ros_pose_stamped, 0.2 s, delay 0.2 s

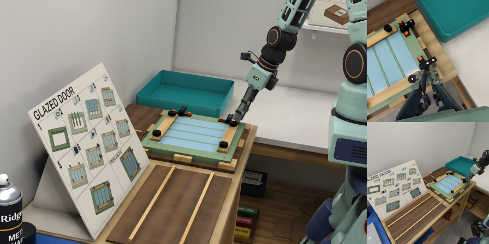R 367 -196 902, 34 -9 -94, -26 -97 0, 11. Base. Camera 198 1592 1534, 18 -92 -35, -97 -22 9
pose: {position: {x: 0.3671, y: -0.1964, z: 0.9022}, orientation: {x: 0.976, y: -0.128, z: 0.177, w: 0.024}}
gripper: {position: 0.0112}
base: {forward: 0.0000, left: 0.0000, turn_left: 0.000}

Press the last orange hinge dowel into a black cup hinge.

pose: {position: {x: 0.3649, y: -0.1956, z: 0.8887}, orientation: {x: 0.976, y: -0.128, z: 0.173, w: 0.023}}
gripper: {position: 0.0063}
